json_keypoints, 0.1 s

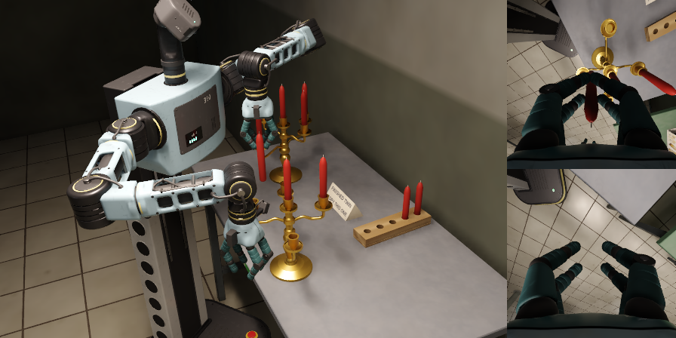R 464 -320 1061, -1 0 -100, 100 -5 -1, 28, tips 19 -22 131, 19 22 131, -19 22 131, -19 -22 131. L 298 33 1176, 1 1 -100, 89 45 1, 0, tips 19 5 130, 19 -8 130, -19 -17 131, -19 17 131. Base. Camera 993 -1059 1828, -48 72 -50, 85 52 -7
{"right": {"points": [464.3, -319.6, 1181.3, 439.5, -318.3, 1061.4, 487.7, -320.8, 1061.1], "thumb": [18.6, -22.4, 131.0], "index": [18.6, 22.1, 130.9], "middle": [-18.6, 22.2, 131.2], "ring": [-18.6, -22.2, 130.7]}, "left": {"points": [297.1, 31.2, 1295.7, 306.8, 37.5, 1175.9, 288.9, 28.5, 1175.6], "thumb": [18.8, 4.6, 130.4], "index": [18.6, -8.5, 130.2], "middle": [-18.6, -16.7, 131.0], "ring": [-18.6, 16.5, 130.9]}, "base": [0.0, 0.0, 0.000]}

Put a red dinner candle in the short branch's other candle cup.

{"right": {"points": [464.3, -320.2, 1180.9, 439.7, -318.9, 1061.0, 487.7, -321.3, 1060.7], "thumb": [18.6, -22.2, 130.9], "index": [18.6, 22.0, 130.9], "middle": [-18.6, 22.1, 131.3], "ring": [-18.6, -22.3, 130.6]}, "left": {"points": [294.1, -11.6, 1271.9, 303.6, -8.7, 1151.9, 284.3, -14.0, 1151.9], "thumb": [18.8, 1.9, 129.2], "index": [18.6, -5.4, 128.5], "middle": [-18.6, -12.6, 129.9], "ring": [-18.6, 12.9, 129.8]}, "base": [-0.1, -0.1, 0.000]}
